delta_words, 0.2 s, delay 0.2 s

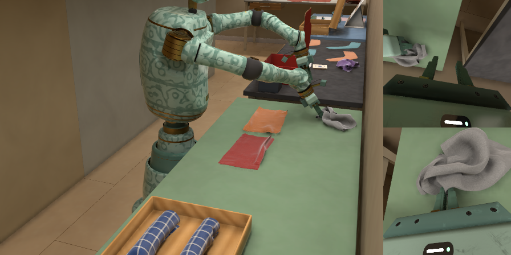R 591 694 1863, 58 81 -2, -3 -1 -100, 6. L 571 578 2041, 35 93 -14, 37 0 93, 44. Base. Camera 1512, 0 38 93, 100 0 0

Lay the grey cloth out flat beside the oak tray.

R left 2 near 2 tipaway 0 open 1 L right 0 B500500500
